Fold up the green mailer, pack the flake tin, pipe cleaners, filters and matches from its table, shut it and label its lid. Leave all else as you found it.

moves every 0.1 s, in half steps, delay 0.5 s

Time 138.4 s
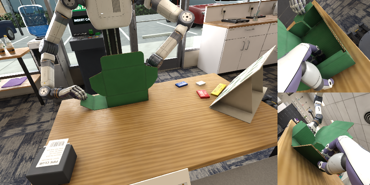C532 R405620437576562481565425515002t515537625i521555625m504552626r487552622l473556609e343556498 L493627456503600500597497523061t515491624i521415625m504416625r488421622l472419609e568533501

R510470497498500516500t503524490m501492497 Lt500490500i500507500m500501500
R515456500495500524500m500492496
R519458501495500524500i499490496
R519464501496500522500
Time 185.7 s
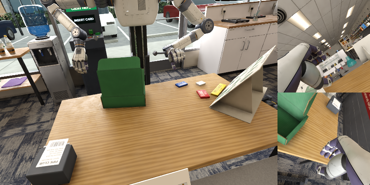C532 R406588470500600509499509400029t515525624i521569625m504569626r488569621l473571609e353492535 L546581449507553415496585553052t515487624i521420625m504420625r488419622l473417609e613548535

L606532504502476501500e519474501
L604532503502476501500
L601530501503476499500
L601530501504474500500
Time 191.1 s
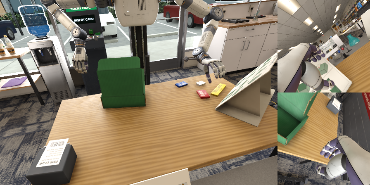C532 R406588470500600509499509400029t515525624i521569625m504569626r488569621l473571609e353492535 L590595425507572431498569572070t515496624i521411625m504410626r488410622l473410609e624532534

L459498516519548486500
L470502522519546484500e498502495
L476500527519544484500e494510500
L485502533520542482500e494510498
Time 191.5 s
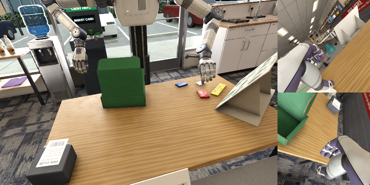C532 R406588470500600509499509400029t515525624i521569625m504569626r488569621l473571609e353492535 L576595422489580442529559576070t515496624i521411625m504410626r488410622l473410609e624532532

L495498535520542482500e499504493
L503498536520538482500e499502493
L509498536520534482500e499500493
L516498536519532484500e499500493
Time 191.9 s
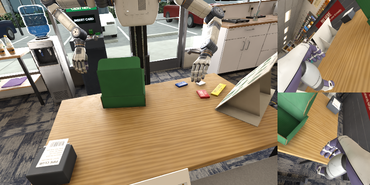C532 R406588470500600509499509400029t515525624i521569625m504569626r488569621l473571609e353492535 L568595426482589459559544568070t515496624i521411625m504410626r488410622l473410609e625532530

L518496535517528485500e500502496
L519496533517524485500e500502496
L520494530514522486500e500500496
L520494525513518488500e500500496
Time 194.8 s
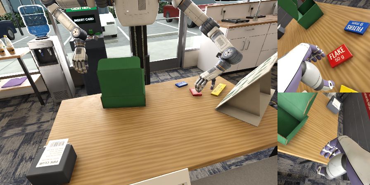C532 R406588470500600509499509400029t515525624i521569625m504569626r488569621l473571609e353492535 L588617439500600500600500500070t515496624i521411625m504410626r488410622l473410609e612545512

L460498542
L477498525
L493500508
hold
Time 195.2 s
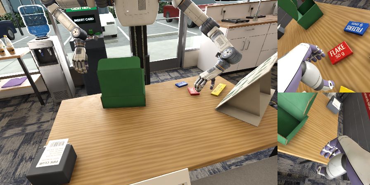C532 R406588470500600509499509400029t515525624i521569625m504569626r488569621l473571609e353492535 L587617440500600500600500500070t515496624i521411625m504410626r488410622l473410609e612545513

hold
L496520500500502500500
L492540503500504500500
L495548502
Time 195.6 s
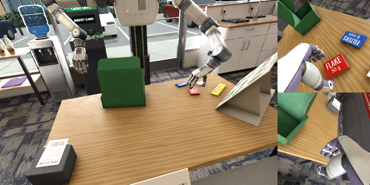C532 R406588470500600509499509400029t515525624i521569625m504569626r488569621l473571609e353492535 L579617448500600500600500500070t515496624i521411625m504410626r488410622l473410609e615545521

L498540499t500495500i500505500m500505500r500505500l499505500
L500528500
L500516500t500495500m500505500r500505500
L500506500t500495500i500505500m500505500r500505500l500505500
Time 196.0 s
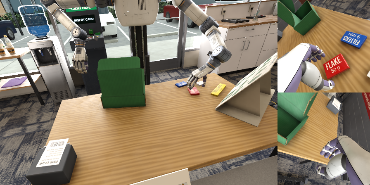C532 R406588470500600509499509400029t515525624i521569625m504569626r488569621l473571609e353492535 L579618448500600500600500499070t515496624i521411625m504410626r488410622l473410609e614545520

Lt500495500i500505500m500505500r500505500l500506500
L500500500t500495500i500505500m500505500r500505500l500506500
Lt500496500i500505500m500506500r500505500l500505500
Lt500501500i500501500m500506500r500505500l500506500
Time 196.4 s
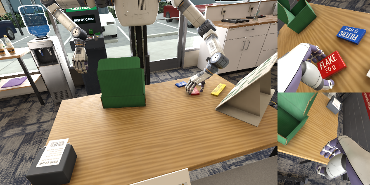C532 R406588470500600509499509400029t515525624i521569625m504569626r488569621l473571609e353492535 L578627449500600500600500498064t515493624i521414625m504414626r488414622l472414609e610549519

Lt500497500i500501500m500501500l500502500
Lt500491499i500502499m500500499r500501500
Lt500486499i500505499m500500499
Lm500502499
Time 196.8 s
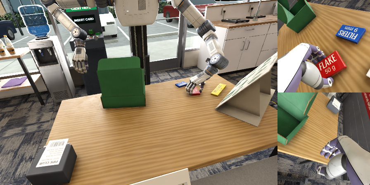C532 R406588470500600509499509400029t515525624i521569625m504569626r488569621l473571609e353492535 L578628448500600500600500498054t515488624i521419626m504419626r488420622l472420609e610549518

Lt500487499i500507500m500504499l500501500e515482489
Lt500488499e527466481
Le530460478
Le527462476
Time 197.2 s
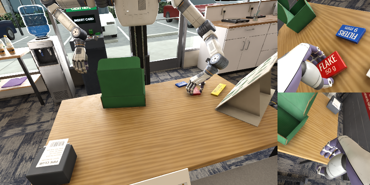C532 R406588470500600509499509400029t515525624i521569625m504569626r488569621l473571609e353492535 L578628449500600500600500498053t515488624i521421625m504421626r488423622l472424609e610549519

Le522464477
Le519464475
Le517466474
Le514468475
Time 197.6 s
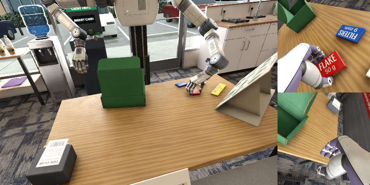C532 R406588470500600509499509400029t515525624i521569625m504569626r488569621l473571609e353492535 L578628449500600500600500498051t515486624i521420625m504421625r488421622l472424609e613546517

Le512470475
Le510470476
Le506472474
Le504472474
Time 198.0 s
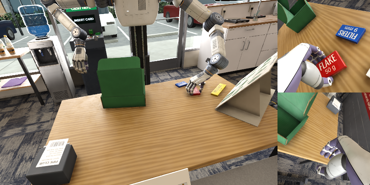C532 R406588470500600509499509400029t515525624i521569625m504569626r488569621l473571609e353492535 L578628449500600500600500498051t515486624i521421626m504421625r488421622l472425609e618538512

Le503474475
L501494498e506472479
L501470498e514468493
L500442500e522458509
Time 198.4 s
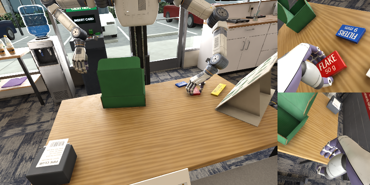C532 R406588470500600509499509400029t515525624i521569625m504569626r488569621l473571609e353492535 L578628449500600500600500498051t515486624i521421626m504421625r488421622l472425609e620531507

L497416503
L488402504500498500500
L467414506500492500500
L451438509502484501500
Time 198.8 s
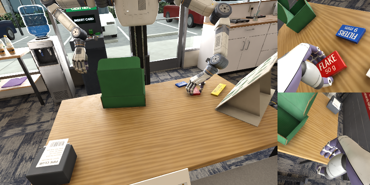C532 R406588470500600509499509400029t515525624i521569625m504569626r488569621l473571609e353492535 L578627449500600500600500498051t515486624i521421626m504421625r488421622l472425609e621525502

L451468509502474501500t499488499m501504500
L459484505500466500500
L458494507500462500500
L451496510500462500500
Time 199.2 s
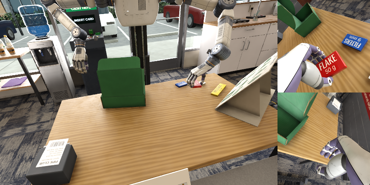C532 R406588470500600509499509400029t515525624i521569625m504569626r488569621l473571609e353492535 L577612449500600500600500499051t515486624i521421626m504421625r488421622l472425609e627515505

L444496512500462500500
L439496512500462500500
L437496512499464502500
L439496512501464503500
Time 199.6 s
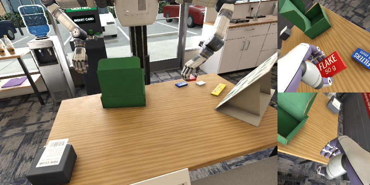C532 R406588470500600509499509400029t515525624i521569625m504569626r488569621l473571609e353492535 L568603450500600500599500516051t515486625i521421626m504421626r488421622l472425609e629511508

L440496510502464501500
L437496512500462500500
L435496511498460499500
L436496509498460499500
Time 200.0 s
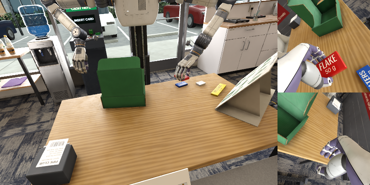C532 R406588470500600509499509400029t515525624i521569625m504569626r488569621l473571609e353492535 L557602453501600500591499542051t515487625i521421626m504421626r488421622l472425609e629511508

L438496510500460500500
L438496510500460500500
L437494512500462500500
L436494509500462500500
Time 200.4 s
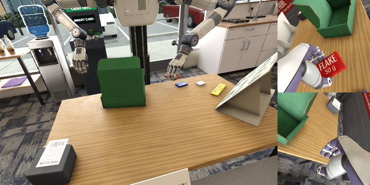C532 R406588470500600509499509400029t515525624i521569625m504569626r488569621l473571609e353492535 L545601455500600501579499561051t515487625i521421626m504421626r488421622l472425609e627518508

L434496508498462499500e431576485
L430498509500464500500t501488498i499506499
L416498505500474500500
L402498502501484498500
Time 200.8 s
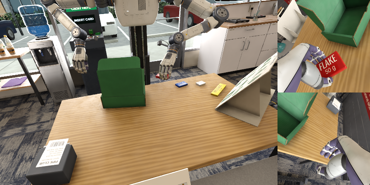C532 R406588470500600509499509400029t515525624i521569625m504569626r488569621l473571609e353492535 L530601457500600501555500584051t515487625i521421626m504421626r488421622l472425609e619533507

L390498499501488498500e383560469
L389498497500490500500e381546468
L388500494498490499500e379536473
L390500495500490500500e379528480
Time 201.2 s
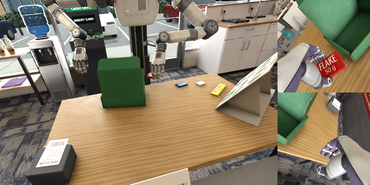C532 R406588470500600509499509400029t515525624i521569625m504569626r488569621l473571609e353492535 L516600459499600500530500595051t515487625i521421626m504421626r488421622l472425609e605550505

L390498495500488500500e379520484
L392498496500488500500e382510489
L391502487500488500500e383500490
L396510476499488502500e394482469
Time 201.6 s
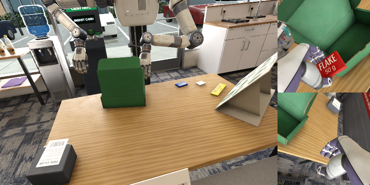C532 R406588470500600509499509400029t515525624i521569625m504569626r488569621l473571609e353492535 L494599459500600501519500598051t515486624i521421625m504421626r488421622l472425609e581562499

L429528452499488502500e430464442
L466546428498488499500e466452428
L501572434500492500500e496456440
L517590457e509478471
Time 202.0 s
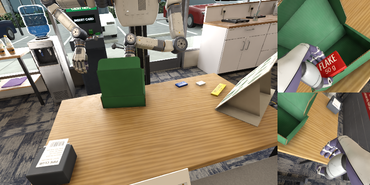C532 R406588470500600509499509400029t515525624i521569625m504569626r488569621l473571609e353492535 L471599458500600501511499599051t515486624i521421625m504421626r488421622l472425609e555567495

L523588479e512500498
L518566492e509510510
L510544497e503508510
L503530499
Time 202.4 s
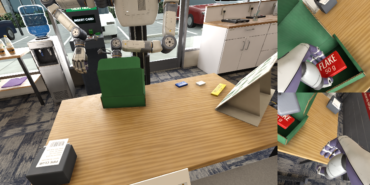C532 R406588470500600509499509400029t515525624i521569625m504569626r488569621l473571609e353492535 L455605448501600500502500600051t515486624i521421625m504421626r488421622l472425609e539560485

L500518500
L500510500t500490499m499503499
L500504500t500496500i500502500m500501500r500501500
Lt500501500i500499500m500499500r500499500l500499500
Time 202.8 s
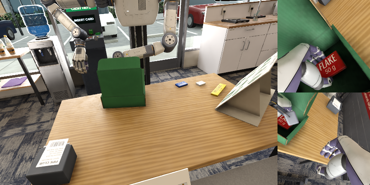C532 R406588470500600509499509400029t515525624i521569625m504569626r488569621l473571609e353492535 L458622442500600501501499600051t515486624i521421625m504421626r488421622l472425609e540558482

Lt500503500i500497500m501497500r500497500l500497500
Lt500504500i500495500m500495500r500495500l500495500
Lt500508500i500492500m500492500r500491500l501488500
Lt500506500i500494500r500493500l501491501
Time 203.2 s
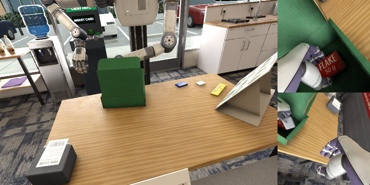C532 R406588470500600509499509400029t515525624i521569625m504569626r488569621l473571609e353492535 L459626442500600500501500600051t515486624i521421625m504421626r488421622l472425609e539559483

Lt500503500i500497500l500491500
hold
hold
L501474503
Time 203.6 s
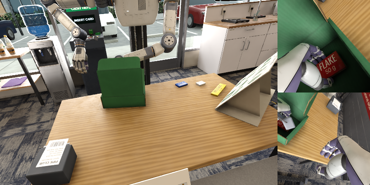C532 R406588470500600509499509400029t515525624i521569625m504569626r488569621l473571609e353492535 L459627442500600500501500600056t515489624i521418625m504418626r488419622l472422609e539559484

L500444504
L500416511e517488479
L501406520t500498500m500500499r500501500l500499500e515486478
L503412542500504500500t500499500i500501500m500501499e515492489
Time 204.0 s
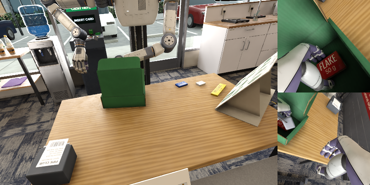C532 R406588470500600509499509400029t515525624i521569625m504569626r488569621l473571609e353492535 L459627442500600500501500600068t515495624i521412625m504412626r488412622l472411609e539559484

L509426564500508500500e520500497
L539454563501510498500m500501500e549506502
L572474550501512498500e580504504
L598490530500514500500e606496504
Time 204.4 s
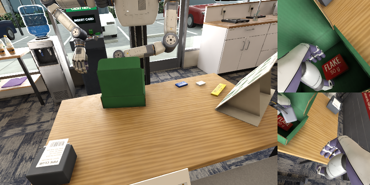C532 R406588470500600509499509400029t515525624i521569625m504569626r488569621l473571609e353492535 L459616443500600500501500600067t515494624i521412625m504412626r488412622l472411609e542558481

L606498514500514500500e616488505
L612502506503512499500e621480510
L607500506503512499500e619472515
L605500505500512500500e618464521
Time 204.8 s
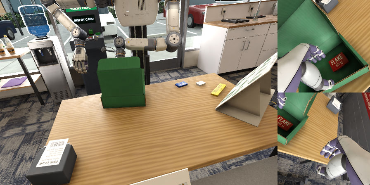C532 R406588470500600509499509400029t515525624i521569625m504569626r488569621l473571609e353492535 L462601454500600500506500600066t515493624i521413625m504413625r488413622l472410609e548557480

L605502505500512500500e616456529
L607502508500512500500e613448536
L607502513e608444543
L601504517500490500500
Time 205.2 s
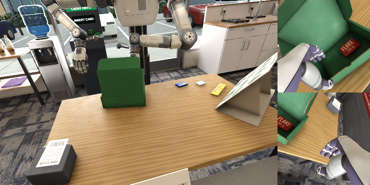C532 R406588470500600509499509400029t515525624i521569625m504569626r488569621l473571609e353492535 L484599458500600500515500599065t515493624i521413625m504413625r488413622l472410609e571555481

L597506521502474501500
L588506527500466500500
L590508529501462498500e546476551
L588508529501462498500e542472547
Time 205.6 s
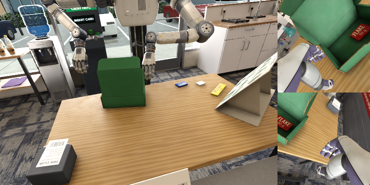C532 R406588470500600509499509400029t515525624i521569625m504569626r488569621l473571609e353492535 L506599460500600500524500597065t515493624i521413625m504413625r488413622l472410609e596546488

L588508529501462498500e541470549
L587506530500462500500e537466547
L581508528500462500500e533466541
L570510524500462500500e522476530
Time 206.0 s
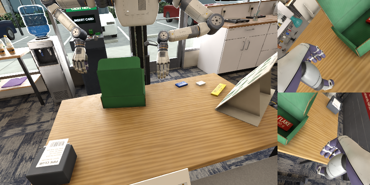C532 R406588470500600509499509400029t515525624i521569625m504569626r488569621l473571609e353492535 L527600464499600500510500600065t515493624i521413625m504413625r488413622l472410609e612539500

L557514519501464498500
L549536517501476498500
L545558516
L530566512500498500500
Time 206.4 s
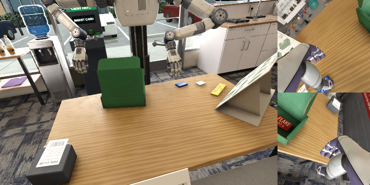C532 R406588470500600509499509400029t515525624i521569625m504569626r488569621l473571609e353492535 L546602471499600500482500598065t515493624i521413625m504413625r488413622l472410609e621532510

L513556505
L500532500
hold
hold
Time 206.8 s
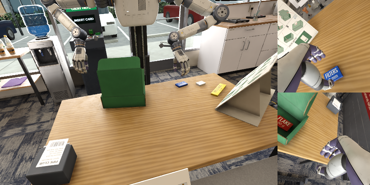C532 R406588470500600509499509400029t515525624i521569625m504569626r488569621l473571609e353492536 L559606475500600500459500591065t515493624i521413625m504413625r488413622l472410609e625528516

hold
L502520501500502500500
L502540501
L502546501500502500500
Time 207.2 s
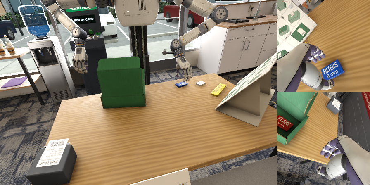C532 R406588470500600509499509400029t515525624i521569625m504569626r488569621l473571609e353492535 L563617477500600500458500591065t515493624i521413625m504413625r488413622l472410609e624530518

L500540500t500494500i500505500m500505500r500505500l500504500
L499528502e490512492
L500516500i500505500m500505500r500505500l500504500
L501506498t500496500i500505500m500505500r500505500l500504500
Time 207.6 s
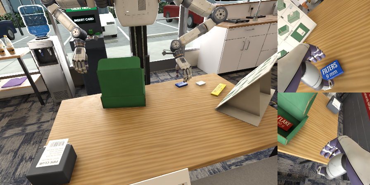C532 R406588470500600509499509400029t515525624i521569625m504569626r488569621l473571609e353492535 L563618477500600500458500591065t515493624i521413625m504413625r488413622l472410609e624531518

Lt500496500i500505500m500505500r500505500l500505500
Lt500496500i500505500m500505500r500505500l500505500
Lt500496500i500505500m500505500r500505500l500504500
Lt500496500i500505500m500505500r500505500l500505500
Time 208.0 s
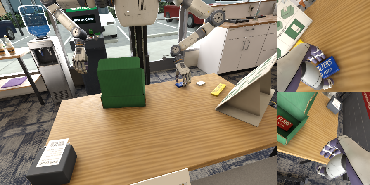C532 R406588470500600509499509400029t515525624i521569625m504569626r488569621l473571609e353492535 L563627477500600500459500591058t515490624i521417625m504416625r488416622l472414609e621535517

Lt500496500i500505500m500505500r500505500l500505500
Lt500501500i500502500m500505500r500506500l500505500
Lt500497500m500499500l500505500
L500496500t500491499i500503499m500499500r500501500
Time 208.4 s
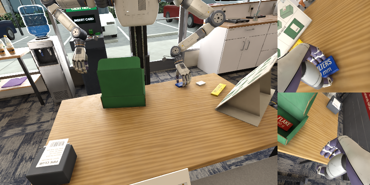C532 R406588470500600509499509400029t515525624i521569625m504569626r488569621l473571609e353492535 L563628477500600500459500591048t515485624i521422625m504422625r488422622l472419609e621535517

L500474500t500485498i500505499m500500499r500501499
L500446500t500487498m500502499r500502499
L498420499t500488498i500508499m500504499l500502500
L491406496r500502499
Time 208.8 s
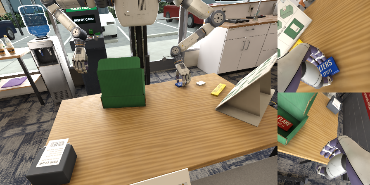C532 R406588470500600509499509400029t515525624i521569625m504569626r488569621l473571609e353492535 L563627477500600500459500591042t515484625i521426626m504427625r488427622l472425609e621535517

L471414491500506500500
L453434483500514500500t499488498
L440460478500526500500e487512469
L434480476500534500500e482516465
